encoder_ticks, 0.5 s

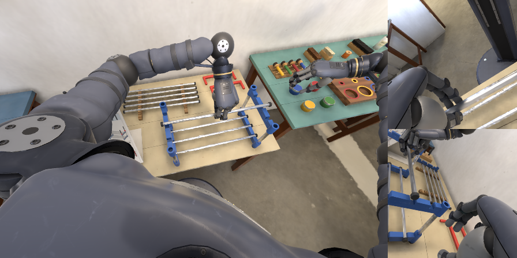R joints 70 24 -48 36 109 -95 -88, 640 -177 265, -4 34 -94, -11 93 34, 36, tips 15 21 124, 24 72 126, 6 72 125, -10 40 66, -21 39 60. L joints 65 31 -68 97 106 -93 -76, 417 71 231, 0 1 -100, 78 63 1, 7, tips 14 -36 124, 24 -58 126, 6 -59 125, -10 -43 56, -22 -41 51. Torso joints 693. Base. Head 25 63. Camera 107 26 684, 41 19 -89, 42 -91 0
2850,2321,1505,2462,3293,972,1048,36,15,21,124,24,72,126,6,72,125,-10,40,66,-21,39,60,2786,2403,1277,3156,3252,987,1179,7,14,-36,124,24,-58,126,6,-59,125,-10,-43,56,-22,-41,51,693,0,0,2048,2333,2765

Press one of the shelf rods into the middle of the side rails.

2850,2321,1505,2462,3293,972,1048,36,15,20,124,24,72,126,5,72,125,-10,40,66,-21,40,59,2764,2408,1272,3145,3235,1003,1165,0,16,-48,121,23,-52,124,6,-55,123,-10,-43,56,-21,-41,52,693,0,0,2048,2333,2765
